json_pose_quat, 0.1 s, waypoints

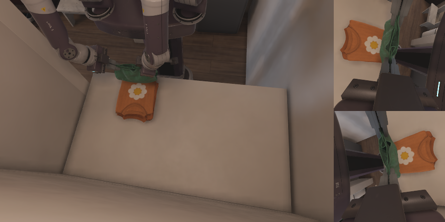R 285 -97 195, -26 43 -86, 96 1 -29, 7. L 284 23 195, -26 -42 -87, -96 0 28, 7. Base. Camera 706 249 916, -32 -14 -94, -14 99 -9
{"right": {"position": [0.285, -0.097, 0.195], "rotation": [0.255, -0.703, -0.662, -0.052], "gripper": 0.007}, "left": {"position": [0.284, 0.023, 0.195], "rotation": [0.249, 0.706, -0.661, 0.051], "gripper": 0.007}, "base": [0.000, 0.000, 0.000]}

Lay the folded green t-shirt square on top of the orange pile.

{"right": {"position": [0.301, -0.096, 0.187], "rotation": [0.271, -0.704, -0.656, -0.035], "gripper": 0.005}, "left": {"position": [0.300, 0.023, 0.187], "rotation": [0.258, 0.707, -0.658, 0.041]}}
